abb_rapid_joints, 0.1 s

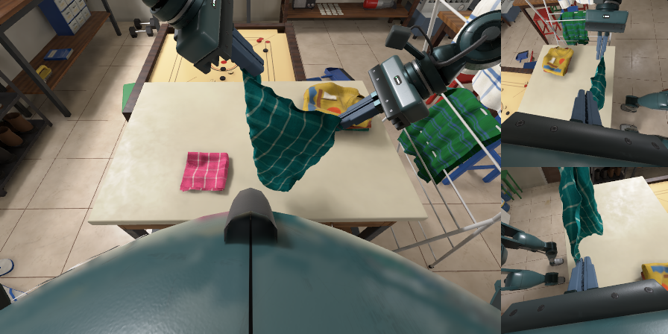R joints 97 68 -101 112 -57 55 -60, 426 -177 1041, 6 66 -75, 100 2 9, 2. L joints 108 39 -92 114 102 -51 160, 435 -6 1152, 22 -63 -75, -96 0 -29, 2. Torso joints 436. Base. Head 0 55. Camera 101 0 1353, 57 0 -82, 0 -100 0
T_ROB_R: MoveAbsJ [96.5,67.7,-100.6,112.0,-57.4,55.5,-60.3], vmax, fine, tool0;
T_ROB_R: g_MoveTo 1.7;
T_ROB_L: MoveAbsJ [107.6,39.0,-92.0,113.7,102.4,-51.2,159.9], vmax, fine, tool0;
T_ROB_L: g_MoveTo 1.6;
Set_torso [436.2];
Set_base [0.0,0.0,0.0];
Set_head [0.0,55.1];

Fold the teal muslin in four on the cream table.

T_ROB_R: MoveAbsJ [101.6,70.1,-100.4,115.5,-63.9,60.4,-54.8], vmax, fine, tool0;
T_ROB_R: g_MoveTo 0.0;
T_ROB_L: MoveAbsJ [104.1,40.7,-91.7,114.9,103.4,-48.8,157.5], vmax, fine, tool0;
T_ROB_L: g_MoveTo 0.1;
Set_base [0.0,0.1,0.0];
